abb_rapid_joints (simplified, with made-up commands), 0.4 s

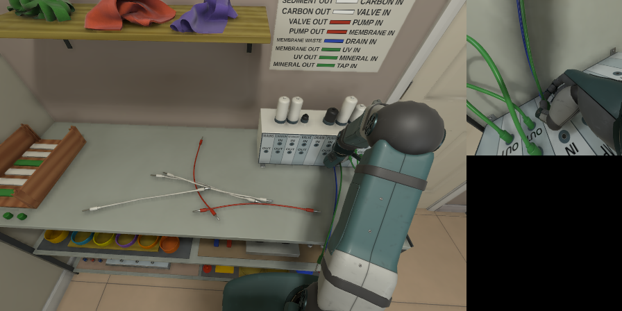R joints 22 39 100 18 -130, 611 -259 878, 45 -68 -58, 2 65 -76, 0, tips 18 38 105, 19 54 107, 7 44 65. Torso joints 609. Base. Head 2 48. Camera 18 176 1559, 67 2 -74, 4 -100 0
MoveAbsJ [21.8,39.3,99.5,17.6,-129.7], v10, fine, tool0;
g_MoveTo 0.0;
Set_thumb [18.2,37.8,104.9];
Set_index [19.3,53.7,107.2];
Set_middle [6.7,43.9,65.0];
Set_torso [608.8];
Set_base [0.0,0.0,0.0];
Set_head [2.0,48.0];

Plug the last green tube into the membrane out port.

MoveAbsJ [21.3,40.8,96.5,19.1,-129.4], v30, fine, tool0;
g_MoveTo 0.3;
Set_thumb [21.2,58.8,91.9];
Set_index [23.6,34.2,92.8];
Set_middle [6.7,44.4,63.2];
